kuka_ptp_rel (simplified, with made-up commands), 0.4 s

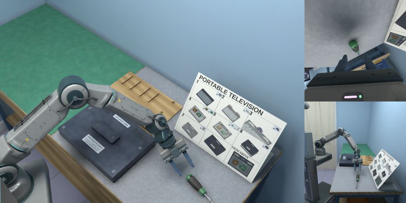R joints 71 54 -26 84 -43 32 -53, -57 -675 77, -64 -36 -68, 19 -93 32, 50. Torso joints 542. Base. Camera -691 -348 1286, 63 -19 -75, -29 -96 -1

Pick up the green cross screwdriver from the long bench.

PTP_REL {A1 1.67, A2 4.35, A3 2.49, A4 -7.44, A5 -2.55, A6 8.84, A7 -14.02}
